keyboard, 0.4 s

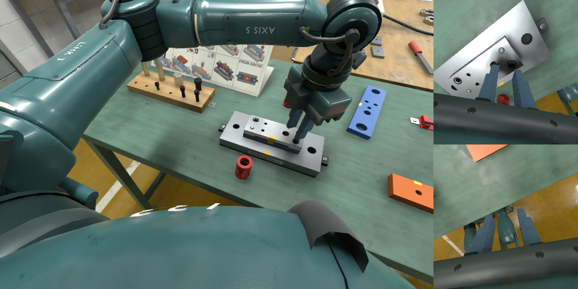R 357 260 72, 0 100 0, 79 0 -61, 36. L 173 313 288, 1 100 3, 31 2 -95, 23. Base. Head 24 52. Camera 406, 0 79 61, 100 0 0

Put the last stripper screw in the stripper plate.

L> a34 r10 w22 q29 l1 z8
